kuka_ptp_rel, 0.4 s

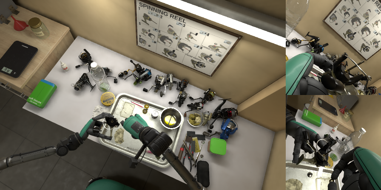R joints 90 35 -64 101 89 -65 -3, 517 23 257, 3 16 -99, 40 90 16, 0, tips 18 35 107, 19 54 108, 7 45 64, -10 42 57, -21 41 52. L joints 68 79 -85 128 130 20 26, 509 123 183, 31 -94 -16, -95 -32 0, 84, tips 14 6 125, 23 -91 126, 6 -97 126, -10 -43 56, -22 -42 51. Torso joints 199. Base. Camera 399 -78 1039, 34 12 -93, 35 -94 0

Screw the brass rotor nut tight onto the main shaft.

R: PTP_REL {A1 -0.83, A2 -1.46, A3 4.68, A4 -7.55, A5 11.11, A6 -5.96, A7 -19.32}
R: GRIP(0.2)
L: PTP_REL {A1 3.40, A2 -10.42, A3 -3.57, A4 -1.03, A5 11.26, A6 3.22, A7 -12.34}
L: GRIP(69.3)
